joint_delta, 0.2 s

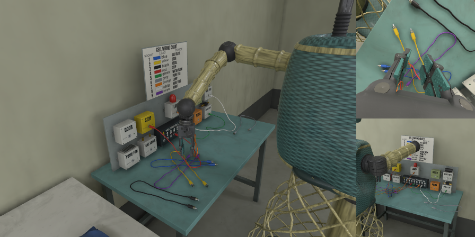R joints 98 9 65 107 -87 -62 -22, 565 175 164, -4 5 -100, 88 47 -1, 33. Torso joints 754. Base. Camera -26 971 775, 58 -71 -40, -79 -61 -3

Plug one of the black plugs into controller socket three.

R482460506483498498357500 B500500500
